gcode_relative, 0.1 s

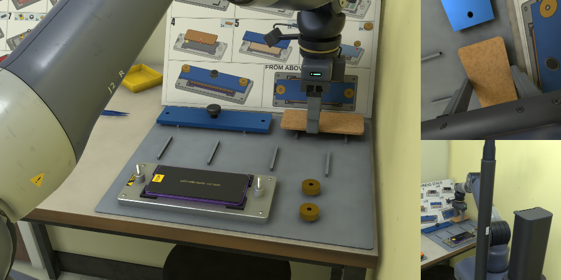R 685 -113 34, 0 0 -100, 97 24 0, 65. Base. Camera -53 -324 458, 73 43 -53, 47 -88 -6

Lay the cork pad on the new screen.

G91 G1 X-6.7 Y3.5 Z11.3 A0.0 B0.0 C0.0 S55.2
